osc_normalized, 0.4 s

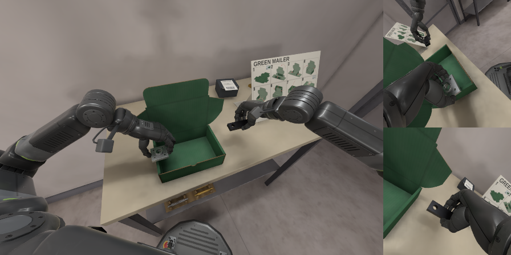R 500 -85 1004, 7 13 -99, 85 50 13, 25, tips 14 26 124, 21 66 125, 4 67 125, -12 66 122, -27 64 109. L 307 187 994, -5 -2 -100, -49 87 1, 51, tips 15 -13 124, 21 -79 125, 4 -78 126, -13 -75 121, -28 -74 109. Base. Head 13 45. Camera 90 20 1385, 66 16 -73, 23 -97 -1

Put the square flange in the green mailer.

[-0.109, 0.188, -0.001, 0.014, -0.030, 0.006, 0.79, 0.000, 0.000, 0.000, 0.000, 0.000, 0.000, 0.000, 0.000, 0.000, 0.000, 0.000, 0.000, 0.000, 0.000, 0.000, 0.166, -0.246, -0.314, 0.011, -0.074, 0.064, 0.24, 0.000, 0.000, 0.000, 0.000, 0.000, 0.000, 0.000, 0.000, 0.000, 0.000, 0.000, 0.000, 0.000, 0.000, 0.000, 0.000, 0.000, 0.000, 0.000, 0.000]
